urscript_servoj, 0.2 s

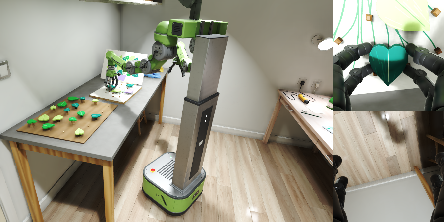R joints 36 -20 89 48 113 156 64, 410 -430 135, 0 1 -100, 97 24 0, 126, tips 18 -74 147, 18 74 147, -18 74 147, -18 -74 147. L joints -7 43 17 38 139 120 70, 668 132 52, 1 1 -100, -24 97 0, 45, tips 19 31 146, 18 -31 147, -18 -31 146, -18 31 146. Torso joints 687. Base. Camera -693 1171 714, 53 -72 -45, -77 -63 10
servoj([0.6207, -0.3555, 1.5447, 0.8336, 1.9725, 2.7300, 1.1100]) # right
rq_move(0) # right
set_thumb([0.018, -0.074, 0.147]) # right
set_index([0.018, 0.074, 0.147]) # right
set_middle([-0.018, 0.074, 0.147]) # right
set_ring([-0.018, -0.074, 0.147]) # right
servoj([-0.1138, 0.7570, 0.2940, 0.6565, 2.4196, 2.0955, 1.2140]) # left
rq_move(163) # left
set_thumb([0.019, 0.031, 0.146]) # left
set_index([0.018, -0.031, 0.147]) # left
set_middle([-0.018, -0.031, 0.146]) # left
set_ring([-0.018, 0.031, 0.146]) # left
set_torso([0.687])
set_base([0.000, 0.000, 0.0000])

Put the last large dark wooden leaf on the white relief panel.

servoj([0.6202, -0.3543, 1.5439, 0.8332, 1.9724, 2.7298, 1.1105]) # right
servoj([-0.1137, 0.7637, 0.2757, 0.6521, 2.4337, 2.0712, 1.2283]) # left
rq_move(193) # left
set_thumb([0.019, 0.028, 0.146]) # left
set_index([0.018, -0.027, 0.146]) # left
set_middle([-0.018, -0.027, 0.146]) # left
set_ring([-0.018, 0.027, 0.145]) # left
set_base([0.000, 0.000, 0.0001])
